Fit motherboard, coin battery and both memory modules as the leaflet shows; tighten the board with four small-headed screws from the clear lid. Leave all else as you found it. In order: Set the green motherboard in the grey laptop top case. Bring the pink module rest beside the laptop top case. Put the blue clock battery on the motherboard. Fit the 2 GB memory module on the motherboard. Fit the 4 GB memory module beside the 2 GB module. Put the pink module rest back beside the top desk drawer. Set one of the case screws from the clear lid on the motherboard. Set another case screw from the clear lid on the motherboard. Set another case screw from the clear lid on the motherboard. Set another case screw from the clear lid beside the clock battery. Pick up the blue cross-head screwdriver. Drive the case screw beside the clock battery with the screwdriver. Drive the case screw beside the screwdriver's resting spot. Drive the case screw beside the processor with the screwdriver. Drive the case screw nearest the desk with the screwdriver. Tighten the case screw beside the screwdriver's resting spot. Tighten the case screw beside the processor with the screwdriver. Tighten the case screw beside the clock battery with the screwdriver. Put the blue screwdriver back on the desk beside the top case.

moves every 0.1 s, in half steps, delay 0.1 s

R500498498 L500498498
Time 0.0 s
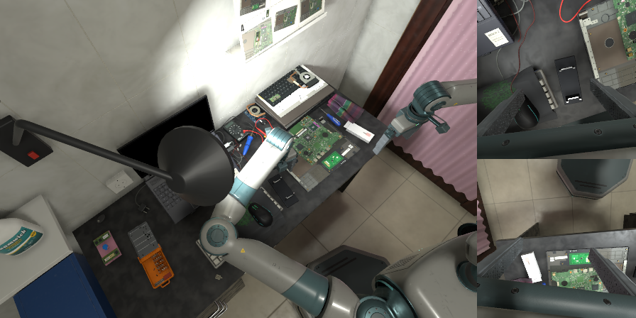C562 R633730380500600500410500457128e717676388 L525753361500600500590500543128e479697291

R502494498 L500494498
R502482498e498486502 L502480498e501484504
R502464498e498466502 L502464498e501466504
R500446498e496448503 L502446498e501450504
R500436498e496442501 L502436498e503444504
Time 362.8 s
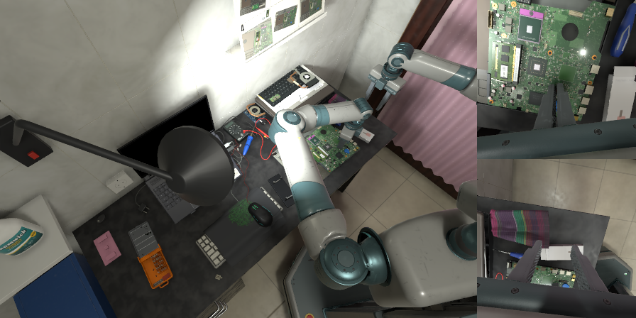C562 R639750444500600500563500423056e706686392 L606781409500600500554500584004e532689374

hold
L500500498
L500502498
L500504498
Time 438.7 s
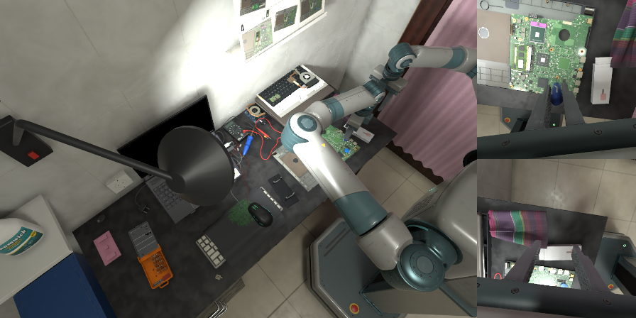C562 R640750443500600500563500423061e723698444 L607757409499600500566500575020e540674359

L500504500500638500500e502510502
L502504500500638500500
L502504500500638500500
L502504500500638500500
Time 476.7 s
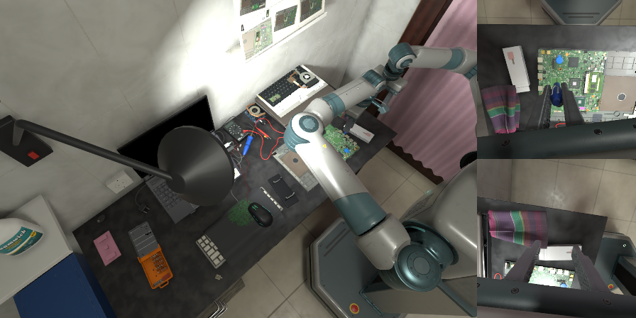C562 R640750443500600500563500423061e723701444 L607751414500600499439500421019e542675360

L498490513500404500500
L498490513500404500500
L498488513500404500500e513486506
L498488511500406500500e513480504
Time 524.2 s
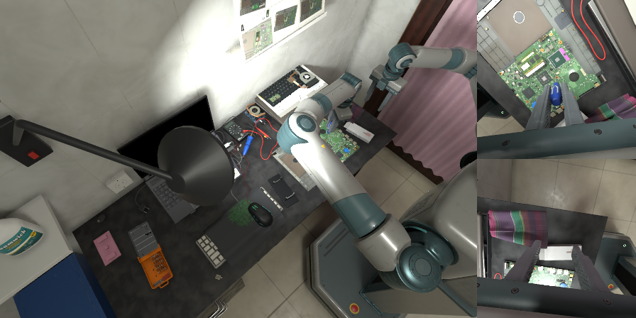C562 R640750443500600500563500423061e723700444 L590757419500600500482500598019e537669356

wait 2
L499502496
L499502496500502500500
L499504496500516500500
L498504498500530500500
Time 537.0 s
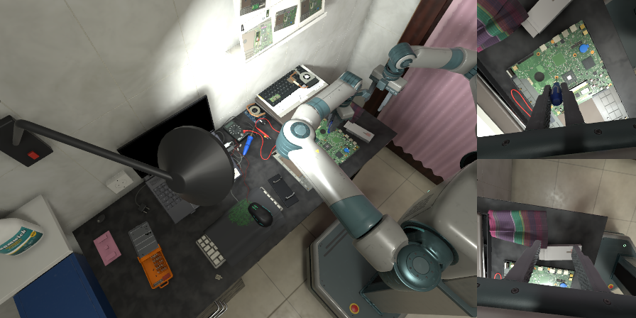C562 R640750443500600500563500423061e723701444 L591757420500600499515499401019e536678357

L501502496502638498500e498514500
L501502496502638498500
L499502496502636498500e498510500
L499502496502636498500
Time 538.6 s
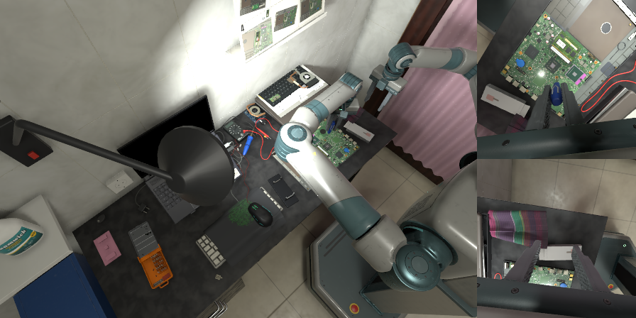C562 R640750444500600500563500423061e723701444 L591757419500600499400500496019e535681356

L504498499502364500500e505496503
L502498502502364500500
L502498502500364500500
L500498502500364500500e504492501
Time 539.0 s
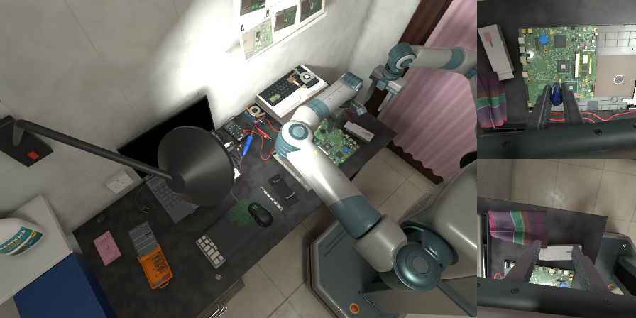C562 R640750443500600500563500423061e723701444 L591757419500600499437499422019e535680356

L498498500502364500500
L498498500502364500500
L498498500502364500500e502494502
L498498500500364500500
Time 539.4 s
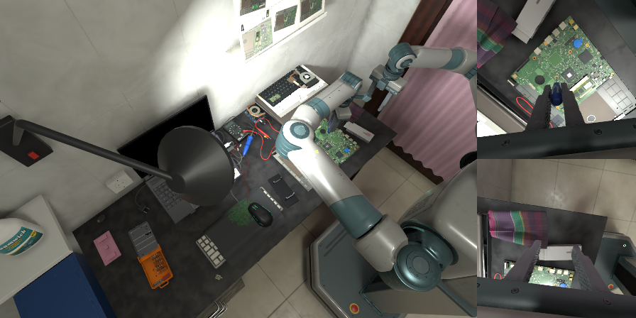C562 R640750443500600500563500423061e723701444 L591757420500600499517499401019e536679356

L498498500500364502500
L496498501502364502500e502490500
L496498499502364502500
L495498497502364500500e500486498
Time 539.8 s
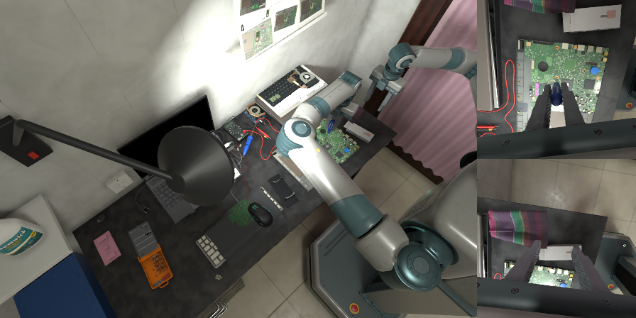C562 R640750443500600500563500423061e723701444 L591757420500600499585500447019e536677357

L495500497500364500500
L495500497500364500500
L497500494500364502500e507486503
L497500494500364502500
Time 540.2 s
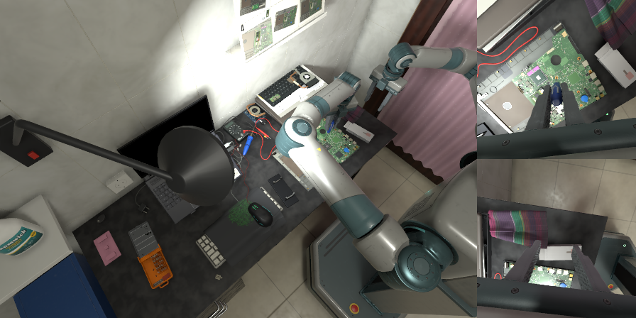C562 R640750443500600500563500423061e723701444 L590757420501600500596499529019e536674356

L497500494500364502500
L497500494500364500500e506482501
L499500492500364500500
L501500492500364502500
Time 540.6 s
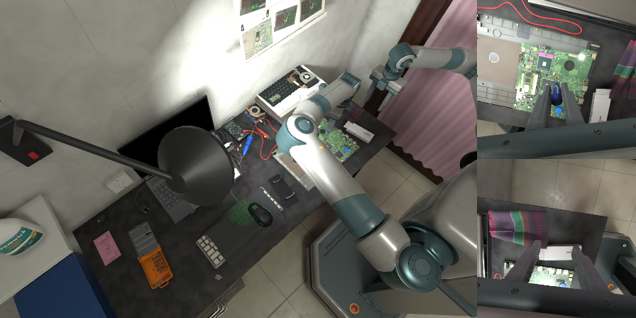C562 R640750443500600500563500423061e723701444 L590757420501600500541500591019e536671356

L501500494500370502500
L501502496500440502500e509494505
L498504498498532500500
L498504498500602500500
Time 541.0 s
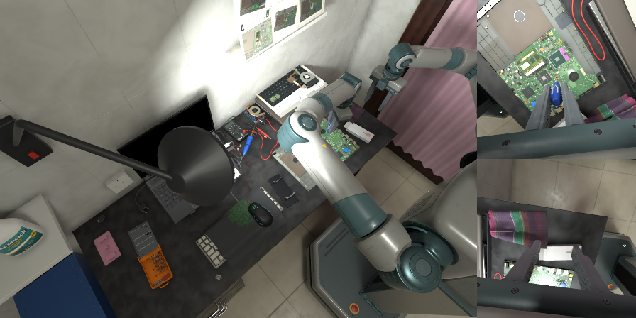C562 R640750443500600500563500423061e723701444 L590757419500600501483499599019e537668356

L498504498500630500500e496524503
L498504500500636500500
L498504500498638500500
L500504500498638500500e503524506
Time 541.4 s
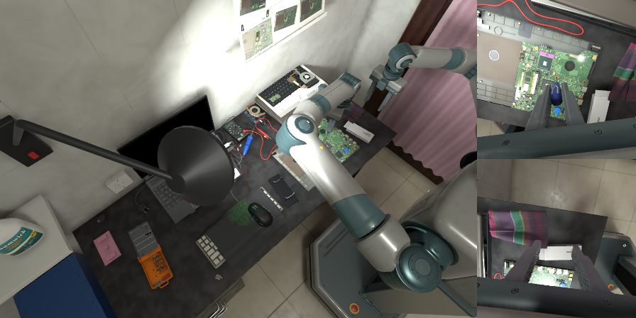C562 R640750443500600500563500423061e723701444 L590757420501600500556499583019e536671356

L500504500500640500500
L502504500500640500500
L502504500500638502500e503520504
L502504498500638502500
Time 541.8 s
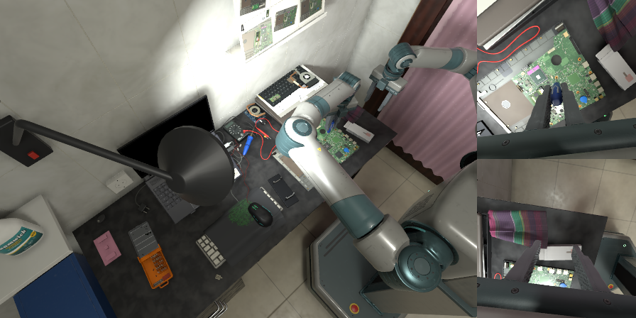C562 R640750443500600500563500423061e723701444 L590757420501600500599499512019e536674356

L502504498500638500500
L502504498500640500500e503518504
L502504498500638500500
L501504496500638500500
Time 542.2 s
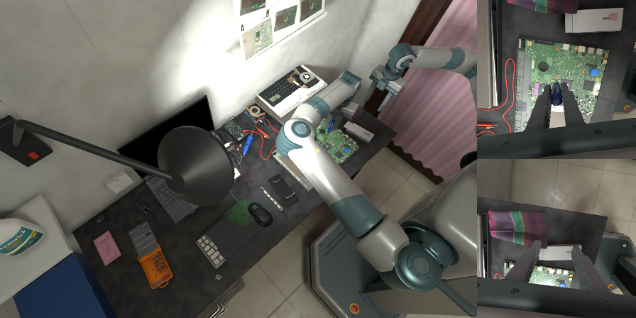C562 R640750443500600500563500423061e723700444 L591757420500600499574499433019e536677356

L501504496500638500500e500514500
L501504496500640500500
L501504494500640500500
L501504494500638500500e498510498
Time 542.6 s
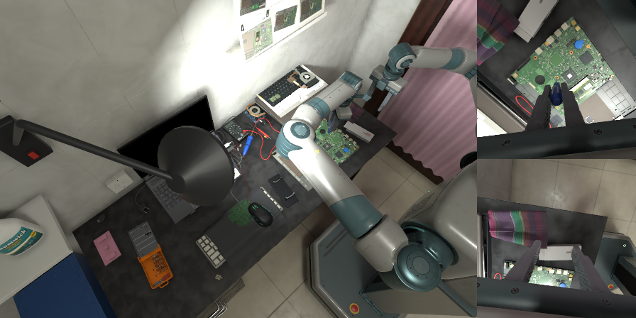C562 R640750443500600500563500423061e723701444 L591757420500600499499499400019e536679356

L501504494500638498500
L499504494500638498500
L499504494500638498500e498516500
L499504494500638500500
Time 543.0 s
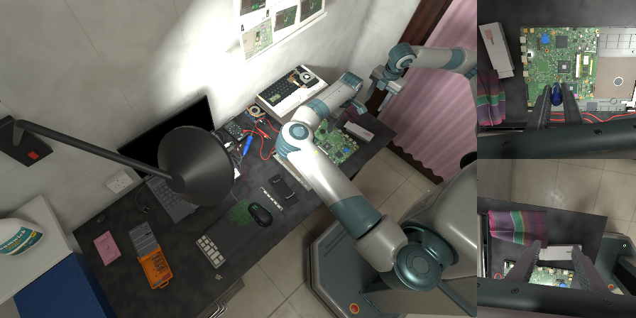C562 R640750443500600500563500423061e723701444 L591757419500600500424500435019e535680356

L497504494500638500500
L497504494500638500500e498508498
L497504494500608498500
L497504496500562498500
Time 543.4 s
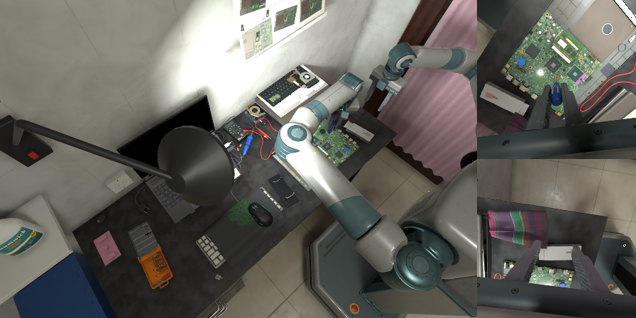C562 R640750443500600500563500423061e723700444 L591757419499600500401499514019e535681356

hold
hold
L499504496498502500500
hold
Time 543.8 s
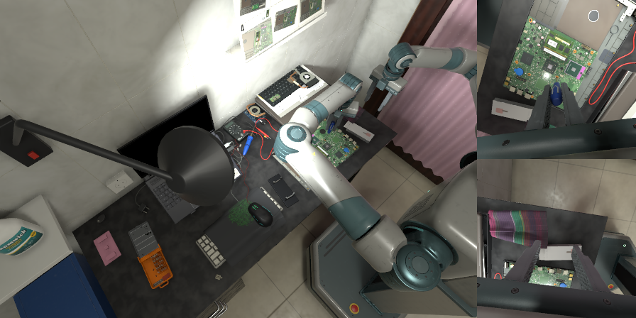C562 R640750443500600500563500423061e723701444 L591757419500600500405500530019e534681355

hold
L499502496
L499498496500500500500
L499494496500492500500
L502494498500452500500
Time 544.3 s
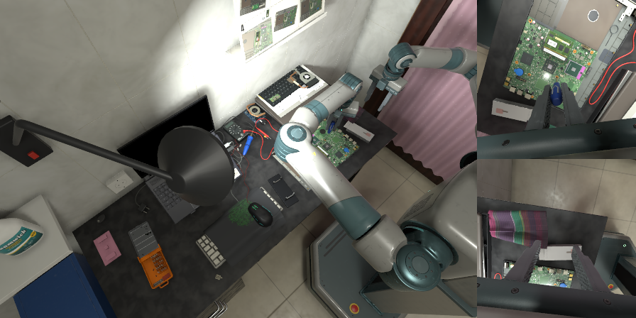C562 R640750443500600500563500423061e723701444 L591757419500600500405500531019e534681356

L502492498500408500500
L504494499500378500500e509494507
L502496500500368500500
L502498500500364500500
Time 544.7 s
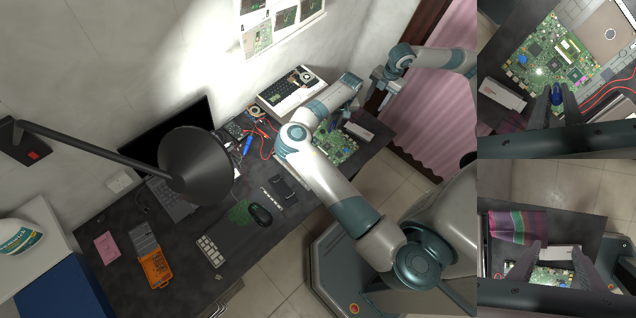C562 R640750443500600500563500423061e723701444 L591757419500600500401500485019e535681356

L502498500500364500500e507496505
L502498500500364500500
L500498502500364502500e509488505
L498498500500364502500
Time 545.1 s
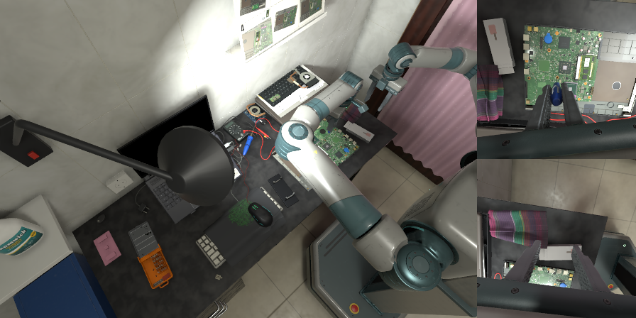C562 R640750443500600500563500423061e723700444 L591757419500600499446500416019e535679356

L498498500500364502500
L498496500502364500500e502488500
L498498500502364500500
L496496499500364500500
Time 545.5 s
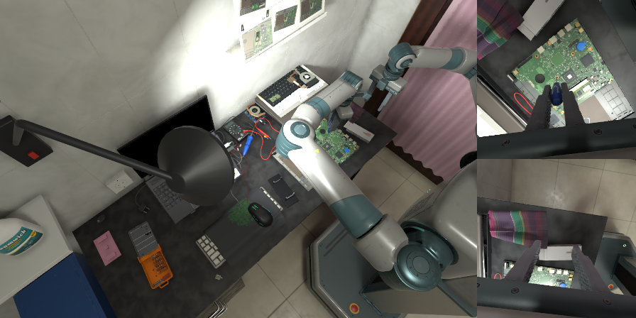C562 R640750444500600500563500423061e723701444 L591757420500600500527500404019e536677356

L496498499500364500500e502492500
L495498497500364500500
L497498496500364500500e504486501
L497498494500364500500
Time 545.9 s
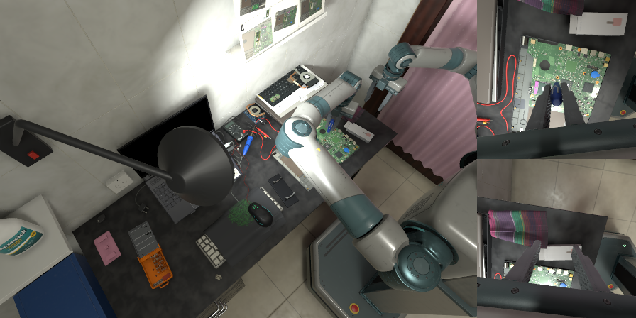C562 R640750443500600500563500423061e723701444 L591757420500600500590500457019e536675356

L497498496500364500500
L497498494500364500500e504488501
L497498494500364500500
L499498494500364500500e506480501
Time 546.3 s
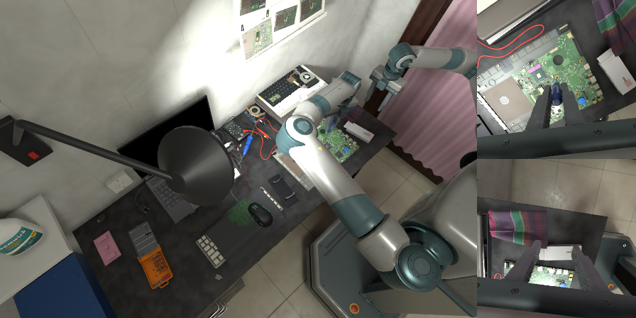C562 R640750443500600500563500423061e723701444 L590757420500600500592500539019e536673356

L501498494502364500500
L501496494502364500500
L501498494500364500500e508480501
L501496494500368500500
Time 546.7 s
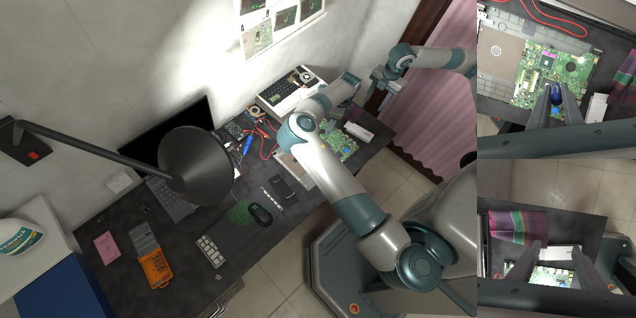C562 R640750443500600500563500423061e723700444 L590757419500600500531500595019e537669356

L501498496500402500500
L501496496500448500500
L499498496
hold
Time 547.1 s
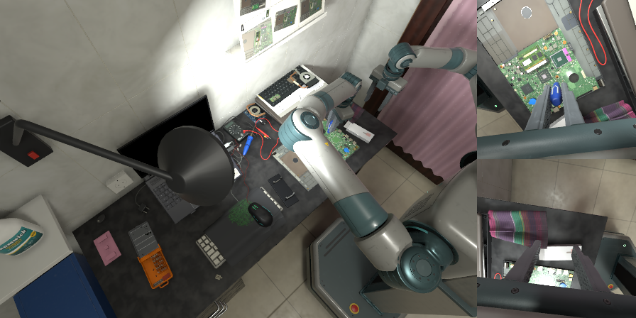C562 R640750443500600500563500423061e723701444 L590757419500600500469500595019e538665356

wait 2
L500500498
L500500498502498500500
L500502498
hold
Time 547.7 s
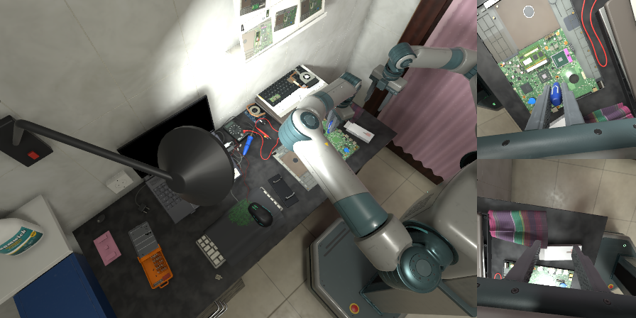C562 R640750443500600500563500423061e723701444 L590757419500600500467500594019e538666356

hold
hold
L500496498
L499494496
hold
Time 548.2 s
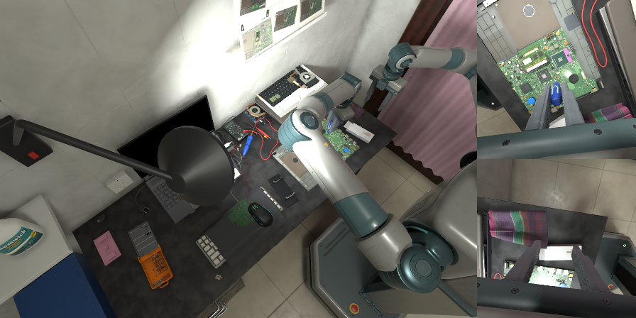C562 R640750443500600500563500423061e723701444 L590757419500600501466500594019e538666356

hold
L499500496
hold
L500502498
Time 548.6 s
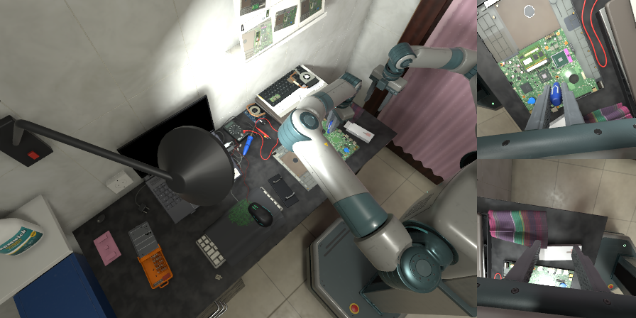C562 R640750443500600500563500423061e723701444 L590757419500600501466500594019e537665355

hold
hold
hold
L499500496
L499502496
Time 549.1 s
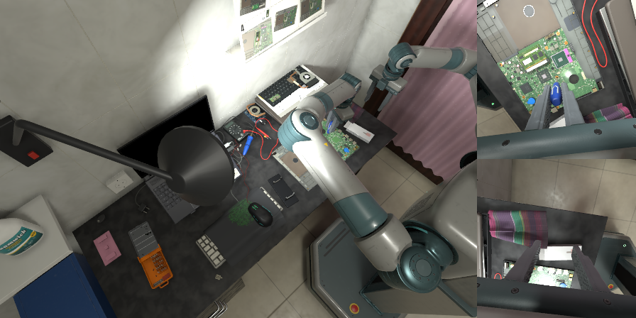C562 R640750443500600500563500423061e723701444 L590757419500600500466500594019e538666356

hold
hold
L499498496
L499494496
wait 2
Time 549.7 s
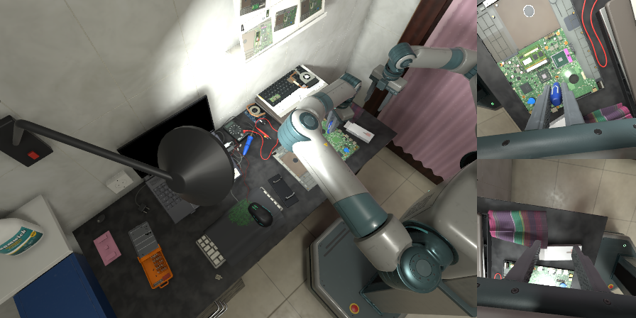C562 R640750444500600500563500423061e723701444 L590757419500600501466499594019e537666355

L500498498
L500502498
hold
hold
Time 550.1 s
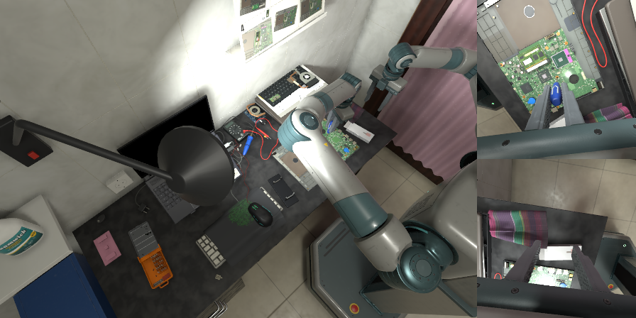C562 R640750443500600500563500423061e723701444 L590757419500600500466500594019e537666355

hold
hold
L499502496
hold
L499504496
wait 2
L500498498
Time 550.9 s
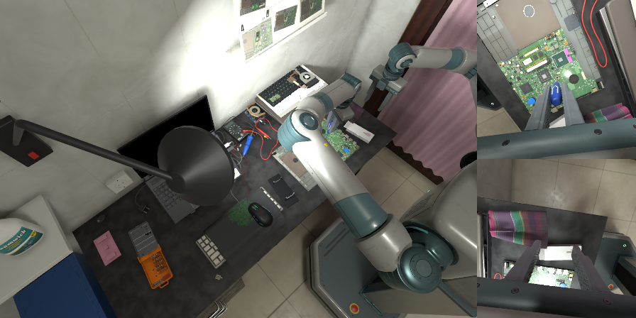C562 R640750443500600500563500423061e723701444 L590757419500600501466499594019e537666355

L500496498
L500494498
L499494496
L499498496
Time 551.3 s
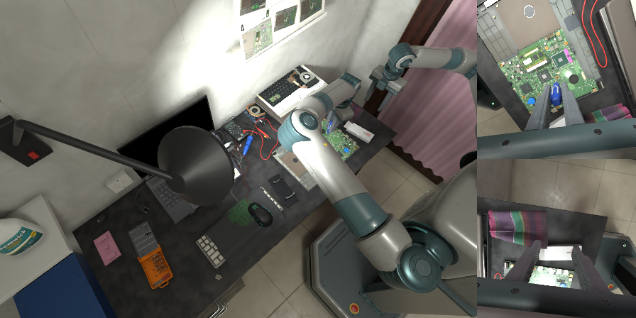C562 R640750444500600500563500423061e723701444 L590757419500600500466500594019e537666355

hold
L500502498
L500500498
hold
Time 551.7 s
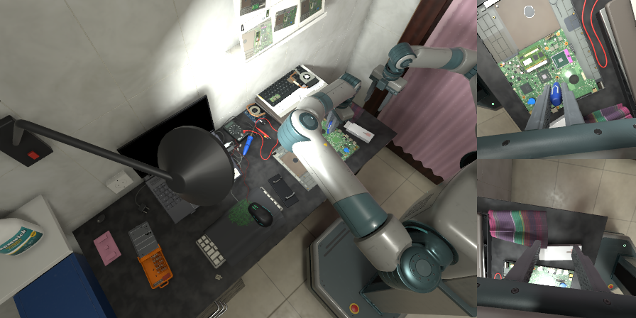C562 R640750443500600500563500423061e723701444 L590757419500600500466500594019e537666355

hold
hold
L499502496
hold
L499504496
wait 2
L500500498
L500496498
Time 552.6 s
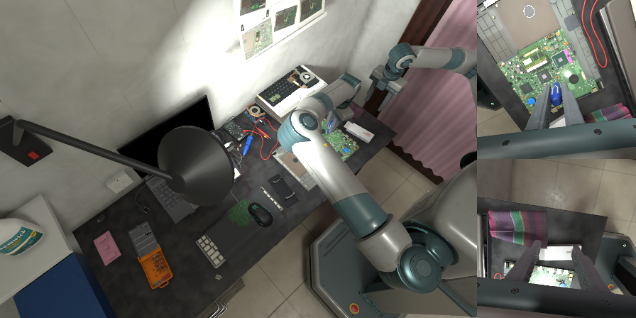C562 R640750443500600500563500423061e723701444 L590757419500600501466499594019e537666355

L499494496
hold
L499498496
hold
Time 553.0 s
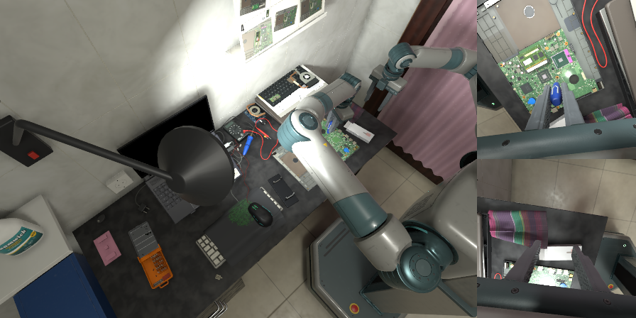C562 R640750444500600500563500423061e723701444 L590757419500600500466500594019e537666355

L500502498
hold
hold
hold
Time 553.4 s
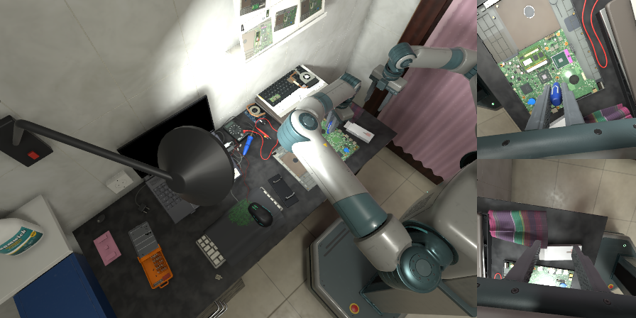C562 R640750443500600500563500423061e723701444 L590757419500600500466500594019e537666355

L501496496
L502494498
hold
hold
hold
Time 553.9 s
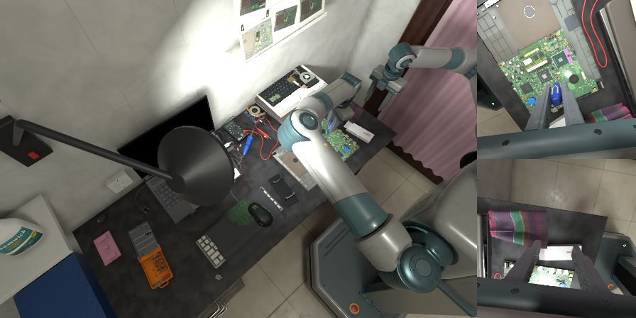C562 R640750443500600500563500423061e723701444 L590757419500600500466500594019e537666355

L499502496
hold
hold
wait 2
L500502498
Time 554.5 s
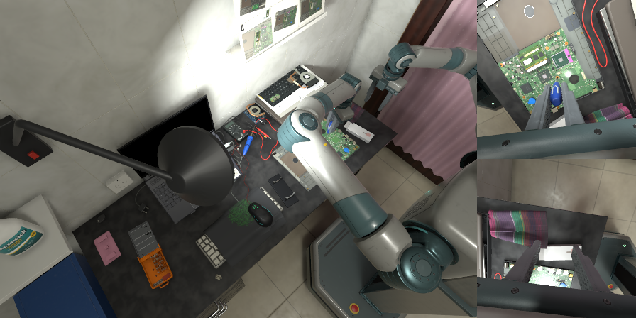C562 R640750443500600500563500423061e723701444 L590757419500600500466500594019e537666355

hold
L500504498
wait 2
L500500498
L500496498
L500494498
hold
L500498498
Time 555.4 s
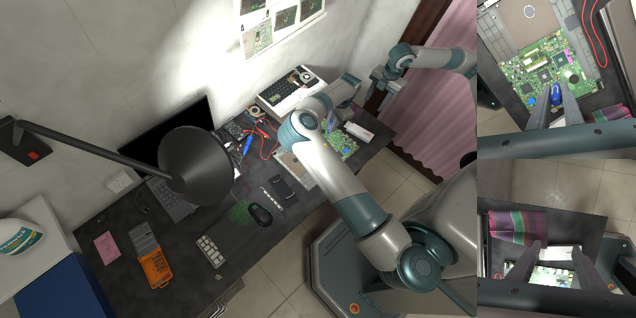C562 R640750444500600500563500423061e723701444 L590757419500600500466500594019e537666355

hold
L499502496
hold
hold
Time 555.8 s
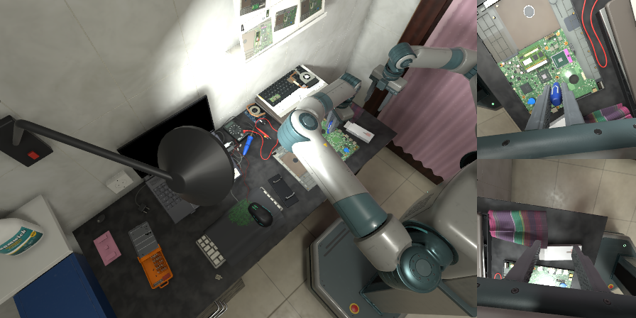C562 R640750443500600500563500423061e723701444 L590757419500600500466500594019e537666355

hold
hold
L500502498
hold
L502504498
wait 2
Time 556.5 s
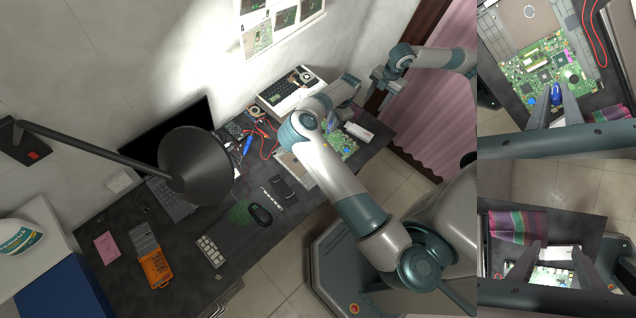C562 R640750443500600500563500423061e723701444 L590757419500600501466500594019e537666355

L500500498
L500496498
L500494498500500500500
hold
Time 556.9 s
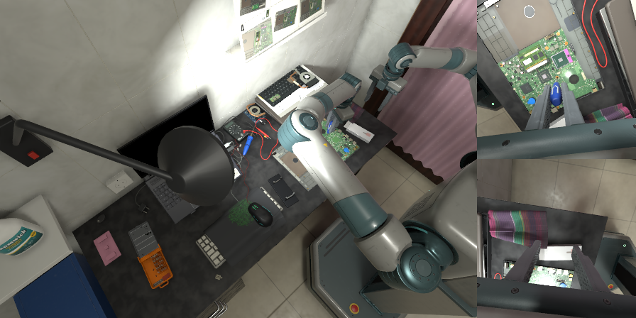C562 R640750444500600500563500423061e723701444 L590757419500600500466500594019e537666355

L501498496
hold
L500502498
L500500498
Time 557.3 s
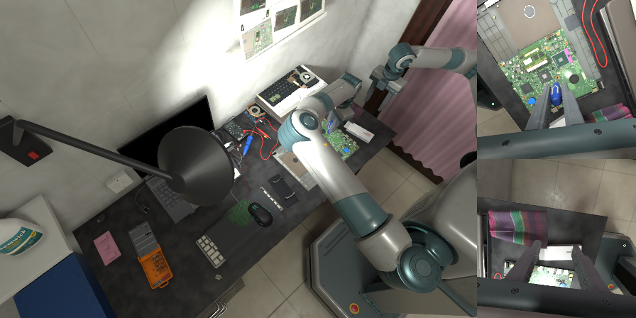C562 R640750443500600500563500423061e723701444 L590757419500600500466500594019e537666356

hold
hold
hold
L499502496
